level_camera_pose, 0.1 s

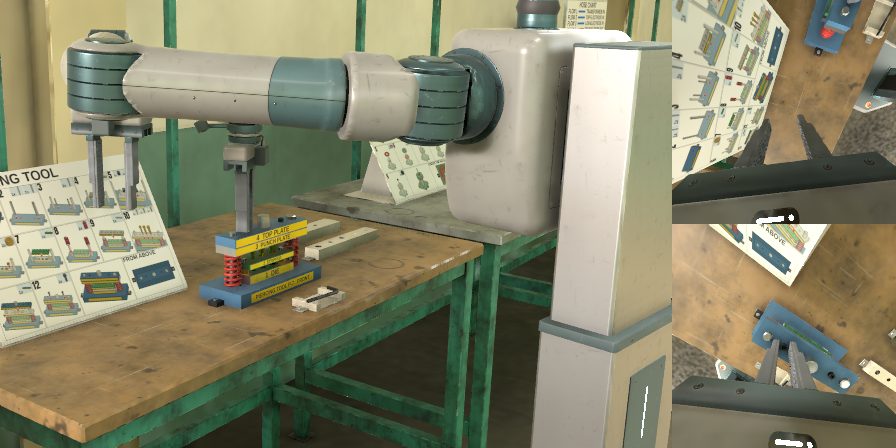R -169 432 1690, 0 100 0, 19 0 98, 19. L -378 349 1503, 0 100 0, 98 0 -19, 49. Base. Camera 579, 1 24 97, 100 -3 0
R458608673500600500519500598019 L406587626500600500598500481049 B500500500

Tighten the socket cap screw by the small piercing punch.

R458608673500600500514500599019
